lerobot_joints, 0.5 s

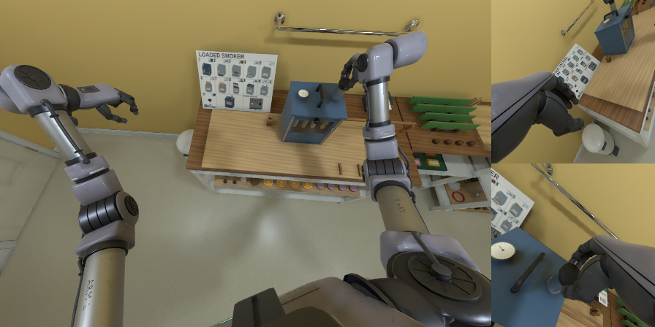R joints 36 41 89 26 -89 18, 580 -564 361, 2 -2 -100, 92 -40 3, 42, tips 15 18 124, 23 75 125, 5 75 125, -12 43 56, -28 40 51. L joints 59 9 69 43 -102 -46, 682 239 378, 6 -8 -100, -53 84 -10, 28, tips 15 -25 125, 22 -69 126, 5 -68 125, -11 -41 66, -27 -38 59. Torso joints 611. Base. Camera 213 -19 838, 34 -12 -93, -33 -94 0
{"right_j1.pos": 36.2, "right_j2.pos": 40.6, "right_j3.pos": 88.8, "right_j4.pos": 25.7, "right_j5.pos": -89.1, "right_j6.pos": 18.0, "right_grip.pos": 44, "right_thumb_x.pos": 14.7, "right_thumb_y.pos": 18.4, "right_thumb_z.pos": 124.2, "right_index_x.pos": 23.1, "right_index_y.pos": 75.4, "right_index_z.pos": 125.2, "right_middle_x.pos": 5.0, "right_middle_y.pos": 75.0, "right_middle_z.pos": 125.0, "right_ring_x.pos": -11.8, "right_ring_y.pos": 43.1, "right_ring_z.pos": 55.5, "right_little_x.pos": -27.7, "right_little_y.pos": 40.1, "right_little_z.pos": 50.9, "left_j1.pos": 59.2, "left_j2.pos": 9.0, "left_j3.pos": 68.8, "left_j4.pos": 43.2, "left_j5.pos": -101.6, "left_j6.pos": -45.7, "left_grip.pos": 29, "left_thumb_x.pos": 15.3, "left_thumb_y.pos": -25.0, "left_thumb_z.pos": 124.6, "left_index_x.pos": 22.4, "left_index_y.pos": -68.5, "left_index_z.pos": 125.7, "left_middle_x.pos": 5.0, "left_middle_y.pos": -68.2, "left_middle_z.pos": 124.7, "left_ring_x.pos": -11.4, "left_ring_y.pos": -40.6, "left_ring_z.pos": 65.6, "left_little_x.pos": -27.1, "left_little_y.pos": -37.7, "left_little_z.pos": 59.4, "t1.pos": 611.2, "forward.pos": 0.0, "left.pos": 0.0, "turn_left.pos": 0.0}

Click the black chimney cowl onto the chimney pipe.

{"right_j1.pos": 36.0, "right_j2.pos": 40.6, "right_j3.pos": 88.8, "right_j4.pos": 25.7, "right_j5.pos": -88.9, "right_j6.pos": 18.0, "right_grip.pos": 28, "right_thumb_x.pos": 17.6, "right_thumb_y.pos": 47.3, "right_thumb_z.pos": 117.0, "right_index_x.pos": 22.1, "right_index_y.pos": 60.8, "right_index_z.pos": 122.2, "right_middle_x.pos": 5.0, "right_middle_y.pos": 60.5, "right_middle_z.pos": 120.8, "right_ring_x.pos": -11.6, "right_ring_y.pos": 42.4, "right_ring_z.pos": 56.2, "right_little_x.pos": -27.5, "right_little_y.pos": 40.2, "right_little_z.pos": 50.9, "left_j1.pos": 59.2, "left_j2.pos": 9.0, "left_j3.pos": 68.8, "left_j4.pos": 43.2, "left_j5.pos": -101.6, "left_j6.pos": -45.7, "left_grip.pos": 29, "left_thumb_x.pos": 15.4, "left_thumb_y.pos": -25.1, "left_thumb_z.pos": 124.6, "left_index_x.pos": 22.1, "left_index_y.pos": -68.5, "left_index_z.pos": 125.7, "left_middle_x.pos": 5.0, "left_middle_y.pos": -68.2, "left_middle_z.pos": 124.7, "left_ring_x.pos": -11.6, "left_ring_y.pos": -40.6, "left_ring_z.pos": 65.1, "left_little_x.pos": -27.3, "left_little_y.pos": -37.8, "left_little_z.pos": 59.2, "t1.pos": 611.2, "forward.pos": 0.1, "left.pos": 0.0, "turn_left.pos": 0.0}
